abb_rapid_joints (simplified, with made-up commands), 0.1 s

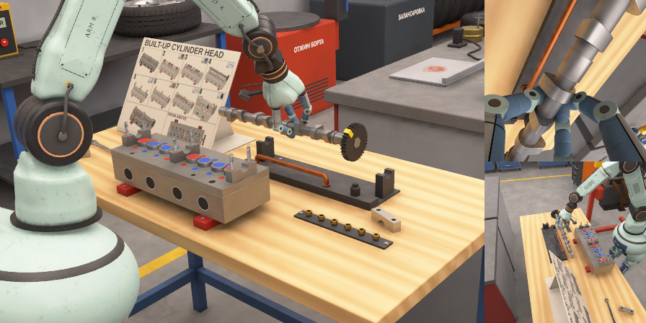R joints 29 16 113 38 18 -48, 480 -238 157, 45 -11 -88, 86 -20 47, 11, tips 0 -30 146, 6 -1 144, -3 -3 145. Torso joints 244. Base. Camera -793 -885 655, 78 50 -38, 51 -86 -6
MoveAbsJ [29.1,16.3,113.5,37.6,18.4,-48.0], v10, fine, tool0;
g_MoveTo 10.7;
Set_thumb [0.0,-30.5,146.1];
Set_index [5.5,-1.0,144.5];
Set_middle [-2.9,-2.6,144.9];
Set_torso [243.6];
Set_base [0.0,0.0,0.0];

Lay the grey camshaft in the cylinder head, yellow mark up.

MoveAbsJ [26.2,11.0,115.7,18.0,26.3,-26.7], v800, fine, tool0;
g_MoveTo 44.2;
Set_thumb [0.0,8.3,123.5];
Set_index [-34.3,-19.4,98.6];
Set_middle [37.1,-21.4,97.0];
